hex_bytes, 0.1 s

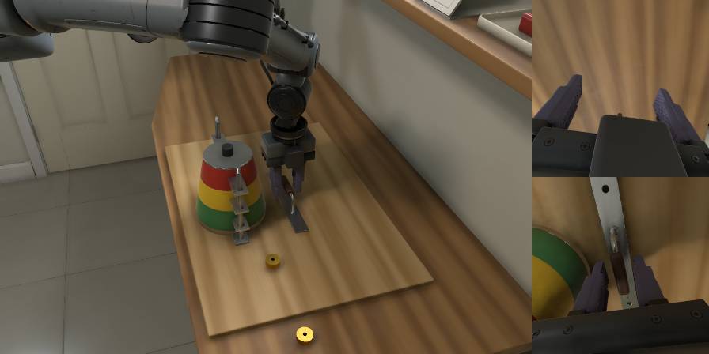R 43 623 779, 0 100 0, 96 0 28, 34. L -8 554 1394, 0 100 0, 99 0 -11, 94. Base. Camera 673, 0 61 79, 100 0 0

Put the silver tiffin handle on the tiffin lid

800800800800800800FEF800800800800800800000800800800
